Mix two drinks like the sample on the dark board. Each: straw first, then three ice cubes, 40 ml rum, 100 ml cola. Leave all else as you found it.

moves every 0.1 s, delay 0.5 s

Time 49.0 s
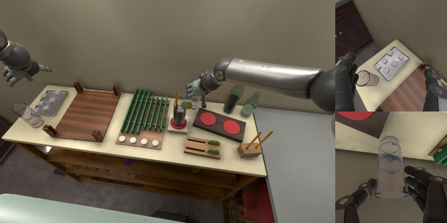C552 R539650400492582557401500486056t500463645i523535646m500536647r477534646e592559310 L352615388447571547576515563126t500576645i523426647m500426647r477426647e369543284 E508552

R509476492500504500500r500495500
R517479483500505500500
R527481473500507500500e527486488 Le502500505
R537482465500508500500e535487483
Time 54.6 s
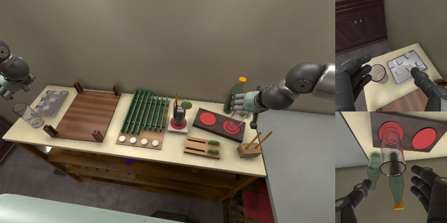C552 R586626360509583555401500516078t500452645i523547647m500547647r477547647e636545276 L336625373431568526541506591077t500548645i523454647m500454647r477454647e370548287 E508552

R559486496495490499500e505496485 L500508498
R549488496496492500500e502493492
R536489497498495500500
R522493498499498499500
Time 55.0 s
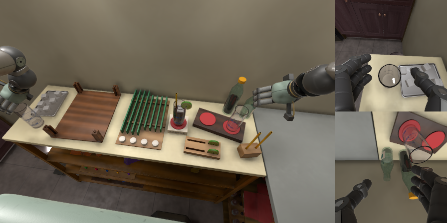C552 R608619359499588547400500499078t500452645i523547647m500547647r477547647e643544260 L330637367426566510514500599077t500548645i523454647m500454647r477454647e375553296 E508552

R509496499499499499500
hold
hold
hold
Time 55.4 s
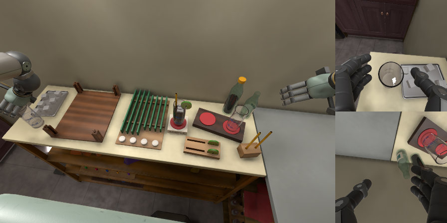C552 R629614359494590542401499487078t500452645i523547647m500547647r477547647e644542255 L330640367426566509513500599077t500548645i523454647m500454647r477454647e376554297 E508552

hold
hold
L500499499
hold
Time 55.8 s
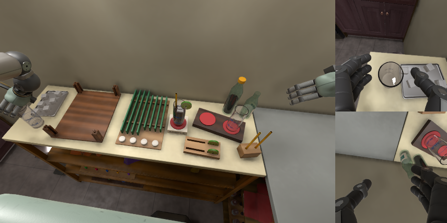C552 R632613358494591541401500486078t500452645i523547647m500547647r477547647e644542255 L330640367426566509513500599077t500548645i523454647m500454647r477454647e376554297 E508552

hold
L500508499
L500517499500500499500
L501522499
L501522499
L501519499
L500514498
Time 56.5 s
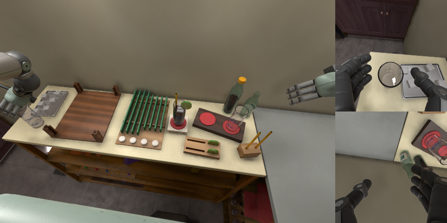C552 R632613359494591541401500486078t500452645i523547647m500547647r477547647e644542255 L330640367426566510513500599077t500548645i523453647m500454647r477454647e376554297 E508552

L500507498
hold
hold
Lt500498500i500502500m500502500r500502500
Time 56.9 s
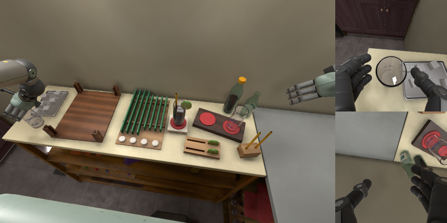C552 R632613359494591541401500486078t500452645i523547647m500547647r477547647e644542255 L330650367426567509513500599077t500548645i523454647m500454647r477454647e379559300 E508552

Lt500495500i500505500m500505500r500505500
Lt500491500i500508500m500508500r500508500
Lt500489500i500511500m500511500r500511500
Lt500490500i500512500m500512500r500512500
